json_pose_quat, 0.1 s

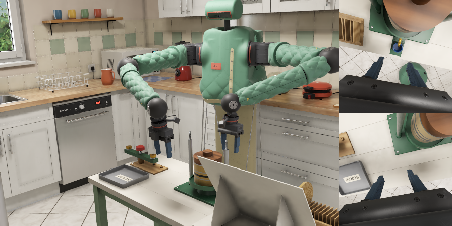R 942 -56 186, -10 4 -99, 42 91 0, 61. L 764 194 172, 4 -2 -100, -42 -91 0, 60. Base. Camera 2415 626 762, -89 -39 -24, -39 92 -5
{"right": {"position": [0.942, -0.056, 0.186], "rotation": [0.053, -0.212, -0.976, -0.009], "gripper": 0.061}, "left": {"position": [0.764, 0.194, 0.172], "rotation": [0.005, 0.977, -0.213, 0.021], "gripper": 0.060}, "base": [0.000, 0.000, 0.000]}

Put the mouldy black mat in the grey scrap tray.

{"right": {"position": [0.969, 0.008, 0.175], "rotation": [0.077, -0.212, -0.974, -0.016]}, "left": {"position": [0.781, 0.182, 0.148], "rotation": [0.018, 0.974, -0.213, 0.072]}}
